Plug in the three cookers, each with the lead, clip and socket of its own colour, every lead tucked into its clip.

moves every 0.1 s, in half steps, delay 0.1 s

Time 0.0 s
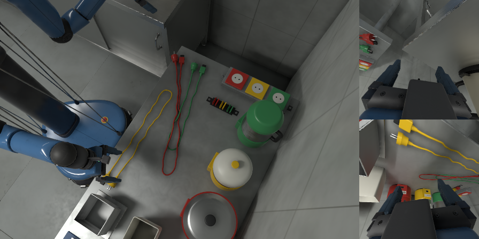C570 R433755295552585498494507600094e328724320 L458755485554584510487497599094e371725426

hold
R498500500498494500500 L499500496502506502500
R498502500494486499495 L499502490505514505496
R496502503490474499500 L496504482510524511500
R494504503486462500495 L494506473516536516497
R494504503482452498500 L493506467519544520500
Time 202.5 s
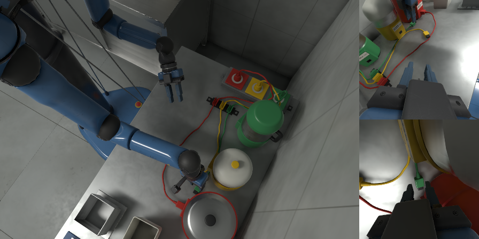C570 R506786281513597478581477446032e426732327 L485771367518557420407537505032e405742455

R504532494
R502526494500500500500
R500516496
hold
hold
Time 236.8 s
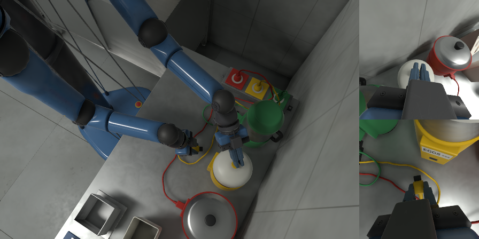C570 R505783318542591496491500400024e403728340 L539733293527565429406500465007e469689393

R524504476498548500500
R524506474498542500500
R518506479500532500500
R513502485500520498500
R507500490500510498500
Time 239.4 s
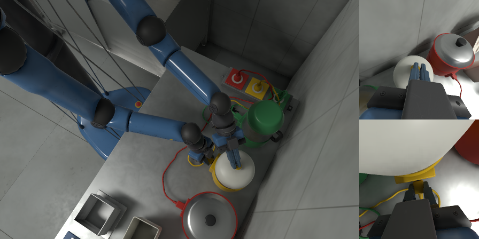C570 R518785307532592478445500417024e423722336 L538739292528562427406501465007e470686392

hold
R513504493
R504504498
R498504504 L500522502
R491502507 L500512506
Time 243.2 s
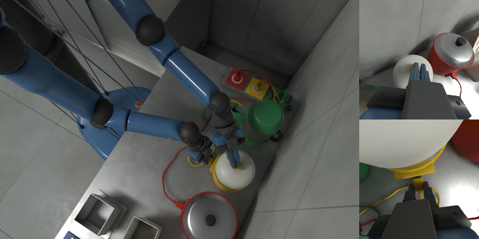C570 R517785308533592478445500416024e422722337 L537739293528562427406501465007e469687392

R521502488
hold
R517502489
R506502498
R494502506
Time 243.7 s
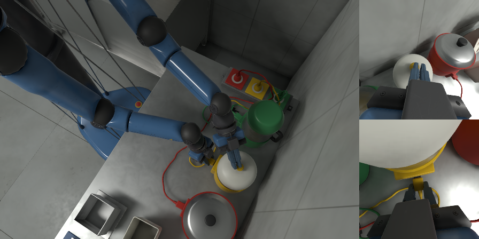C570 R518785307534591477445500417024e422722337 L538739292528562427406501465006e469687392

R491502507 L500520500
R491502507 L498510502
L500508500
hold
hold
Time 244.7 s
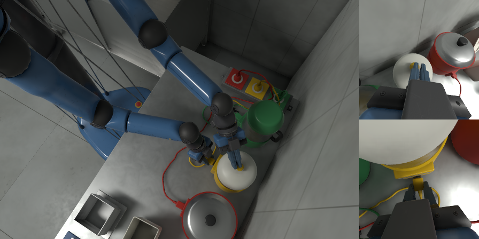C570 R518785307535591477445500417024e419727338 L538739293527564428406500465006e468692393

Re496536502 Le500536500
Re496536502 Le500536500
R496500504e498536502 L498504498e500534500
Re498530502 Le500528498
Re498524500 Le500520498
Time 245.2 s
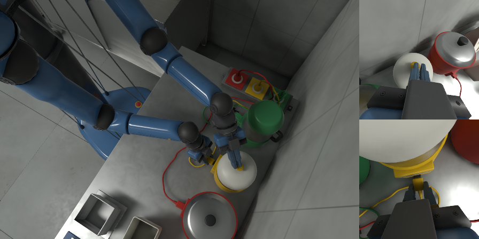C570 R517785308535591477445500417024e419735338 L538739293527564428406500465007e468701393

R496502504
hold
hold
R500500500 L500492498498500500540
R504500498 L500484496498500500540
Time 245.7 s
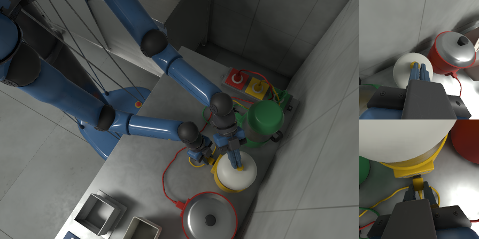C570 R517785308535591477445500417024e419738338 L538739293527565428406500465007e468704393

L506486494500500500540
L515492493500502500540
L519502491500502500540
L519506489500500500528
L511514493
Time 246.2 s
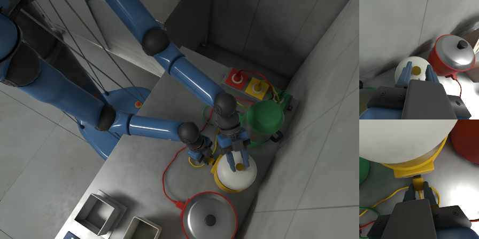C570 R517785308534591477445500417024e419737337 L541737291526564428406500466045e470699391

L504520498
L500522500
L500520500
L500516500
hold
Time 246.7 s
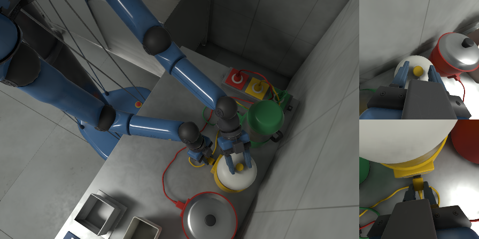C570 R517785308534591477445500417024e419737337 L542742290526564428406500466052e472696390

hold
L502502498500500500460
L502502498500500500460
L500502500500500500460
L500502500500500500465
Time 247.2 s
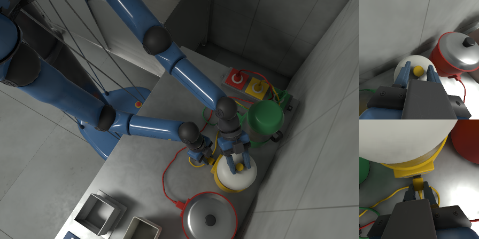C570 R517785308534591477445500417024e419737337 L542743290526564428406500466037e472695390

hold
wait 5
R506502496 L500512500
R510502495 L500524500
R515504493 L500538500e500500498
R521506492 L498548502e498504498
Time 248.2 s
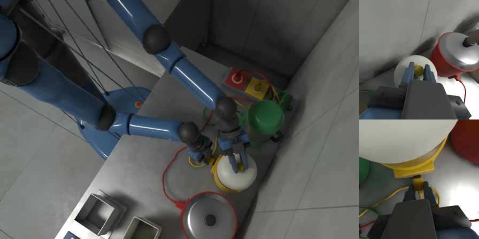C570 R517785308534591477445500417024e421737337 L542743290527562427406500466027e473695390

R527506486 L496552504
R533506483 L494554504
R540506477 L492554505
R546506473 L490554505
R544506475
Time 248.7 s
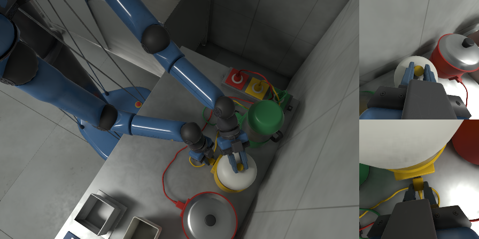C570 R519785307532592478445500417024e424736336 L542743291529560425406502465027e472696390

R508510497500500500500 L513512493502500502500
hold
R506510496
L508512497
hold
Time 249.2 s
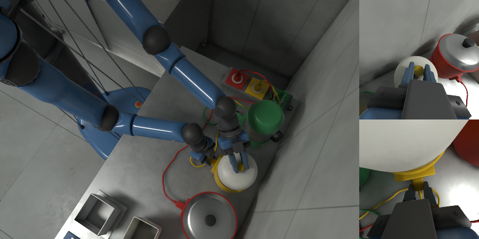C570 R519785307532592478445499417024e423736336 L543743290528560425406501466027e472697391

R504510496 L510512495
R500510500 L510516495
R498510502 L510518495
L508520497500498500500
hold
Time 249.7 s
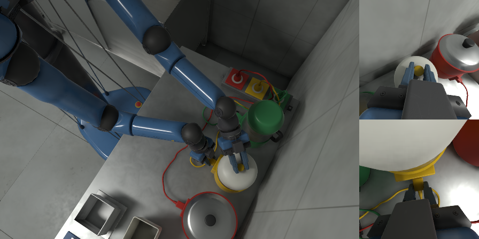C570 R519785307533592478445500417024e423736336 L543743290528560425406501466027e472697391

L508520497
R496510502
hold
R496510502502500504517 L508520497502498500525
hold
hold
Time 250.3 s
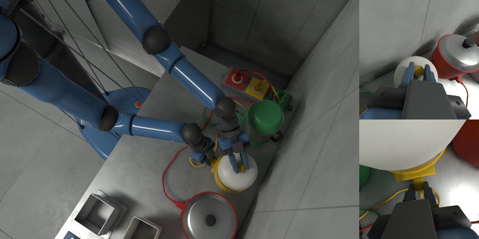C570 R519785307533592478445499417025e422737337 L543743290528560425406501466027e472697391

hold
hold
hold
R500492502 L501504510
R496472506 L496488524
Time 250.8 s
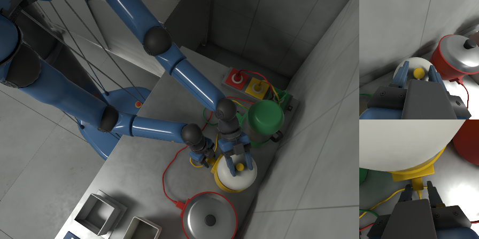C570 R518786307532592478445499417041e422737337 L543744289528559425406501465053e472696390

R489452507 L491472535
R477440506 L488462555502496502500
R460436501500498498500 L482464575502492504500
R431446489498492494500 L483484595504488506500
R403458478497488492500 L485506609505482508500
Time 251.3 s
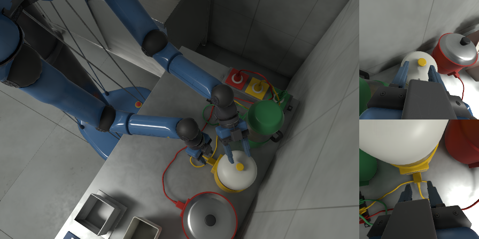C570 R514773308532592479446500416041e419738337 L541737301530561427407500462052e466712400

R392466474497488492500 L487516617507478509500
R390468473497488492500 L487518619507478509500
R390468473496490494500 L487518621507476511500
R394468476494490496500 L487518621507476511500
R413474481496492496500 L487518621507476509500
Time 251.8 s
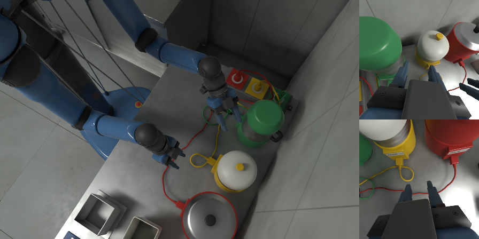C570 R485763301542589480455501411041e394744341 L536740333538568437417495445052e456729416

R437482487498494496500 L485518621507476509500
R465492491 L485518621507476509500
L485518619507476509500
R500500498498500502500 L485518619507474509500
L485516621507474509500
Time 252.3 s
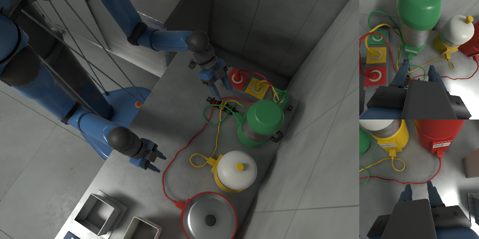C570 R471758298545587481459501409041e384744346 L531745366545575451432493427052e445738431

L483516621508474507500
L481516621508474507500
L481516621508472507500
L480514623508472507500
L480514623508472507500
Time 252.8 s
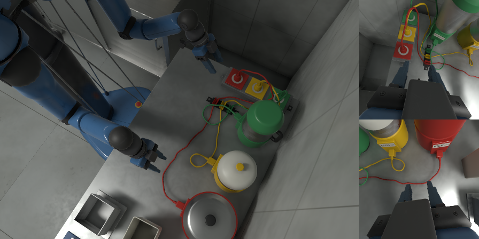C570 R471758298545587480459500409041e384744346 L526749399550581468453494412052e433743442

L480516623507470509500
L481516619509470509500
L479514615510472507500
L483510595508476505500
L489508569506482504500
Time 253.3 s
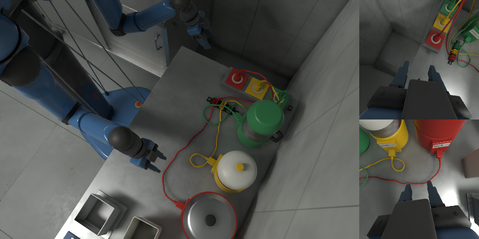C570 R471758298545587480459500409041e384744346 L520753431550586487478498403052e423744447

L495504538504490502500
L499502514
hold
hold
hold
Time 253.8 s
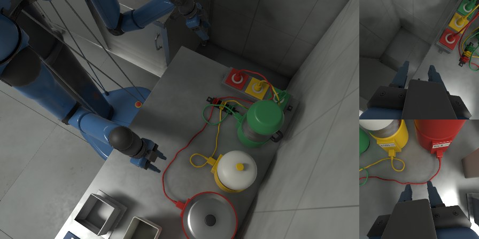C570 R471758298545587480459500409041e384744346 L518754441549587493486500401052e421744448

hold
hold
R498500500
hold
hold
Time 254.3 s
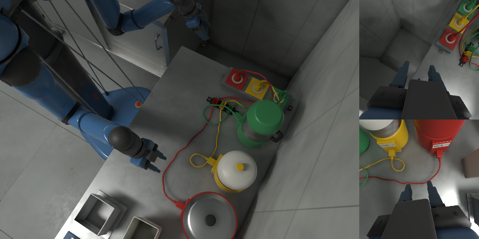C570 R471758298545587480459500409041e384744346 L518754441549587493486500401052e421744448

hold
hold
hold
hold
hold
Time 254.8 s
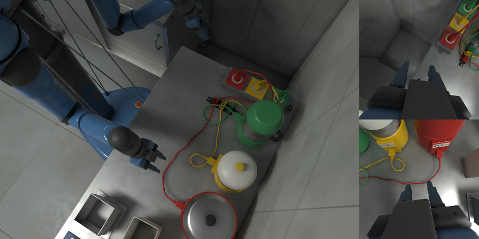C570 R471758298545587480459500409041e384744346 L518754441549587493486500401052e421744448

done
